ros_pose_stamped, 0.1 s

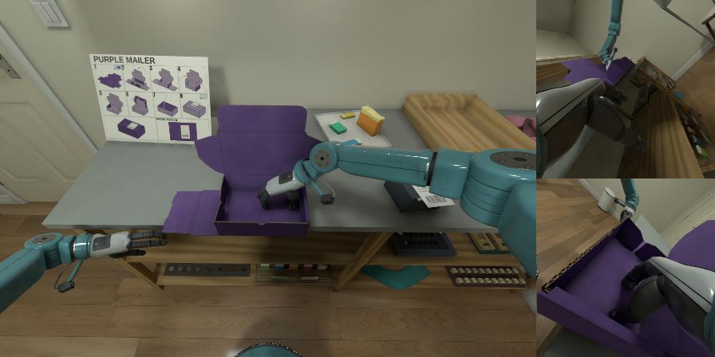R 509 -30 817, 1 1 -100, 10 100 1, 52, tips 15 13 124, 22 81 126, 4 80 125. L 420 343 738, 29 -52 -80, -12 81 -57, 84, tips 15 1 126, 21 -97 126, 4 -100 125. Base. Head 0 49. Camera 150 0 1347, 66 0 -75, 0 -100 0
right_pose: {position: {x: 0.5094, y: -0.0305, z: 0.8174}, orientation: {x: 0.050, y: 0.999, z: 0.004, w: 0.003}}
right_gripper: {position: 0.0522}
right_thumb: {thumb_x: 0.0149, thumb_y: 0.0132, thumb_z: 0.1243}
right_index: {index_x: 0.0215, index_y: 0.0806, index_z: 0.1256}
right_middle: {middle_x: 0.0040, middle_y: 0.0801, middle_z: 0.1253}
left_pose: {position: {x: 0.4198, y: 0.3426, z: 0.7378}, orientation: {x: -0.100, y: 0.944, z: -0.289, w: 0.122}}
left_gripper: {position: 0.0842}
left_thumb: {thumb_x: 0.0150, thumb_y: 0.0007, thumb_z: 0.1258}
left_index: {index_x: 0.0213, index_y: -0.0967, index_z: 0.1265}
left_middle: {middle_x: 0.0043, middle_y: -0.1002, middle_z: 0.1254}
base: {forward: 0.0000, left: 0.0000, turn_left: 0.000}
head: {pan: 0.000, tilt: 0.849}

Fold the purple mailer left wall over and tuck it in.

right_pose: {position: {x: 0.5085, y: -0.0316, z: 0.8108}, orientation: {x: 0.049, y: 0.999, z: 0.007, w: 0.002}}
right_gripper: {position: 0.0502}
right_thumb: {thumb_x: 0.0153, thumb_y: 0.0152, thumb_z: 0.1244}
right_index: {index_x: 0.0205, index_y: 0.0797, index_z: 0.1256}
right_middle: {middle_x: 0.0043, middle_y: 0.0803, middle_z: 0.1256}
left_pose: {position: {x: 0.4301, y: 0.3225, z: 0.7300}, orientation: {x: -0.099, y: 0.943, z: -0.292, w: 0.125}}
left_gripper: {position: 0.0907}
left_thumb: {thumb_x: 0.0150, thumb_y: 0.0059, thumb_z: 0.1248}
left_index: {index_x: 0.0208, index_y: -0.1000, index_z: 0.1255}
left_middle: {middle_x: 0.0043, middle_y: -0.0999, middle_z: 0.1254}
base: {forward: 0.0000, left: -0.0001, turn_left: 0.000}
